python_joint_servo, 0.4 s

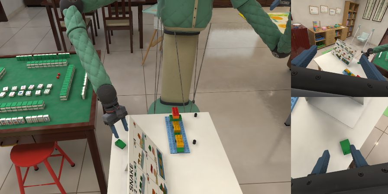R joints 85 46 -119 83 -81 35 -20, 872 -318 67, 22 29 -93, 78 -62 -1, 53. L joints 18 43 15 134 -106 63 -8, 658 345 603, 78 -61 -15, -63 -77 -11, 110. Torso joints 798. Camera 1581 -134 852, -78 -7 -62, -9 100 0
right.servo_j([1.478, 0.801, -2.084, 1.451, -1.417, 0.619, -0.342])
right.gripper.move(0.053)
left.servo_j([0.311, 0.753, 0.257, 2.339, -1.842, 1.100, -0.141])
left.gripper.move(0.110)
torso.move(0.798)

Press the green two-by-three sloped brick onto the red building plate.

right.servo_j([1.410, 0.777, -2.009, 1.346, -1.304, 0.670, -0.618])
left.servo_j([0.310, 0.753, 0.258, 2.340, -1.842, 1.100, -0.141])
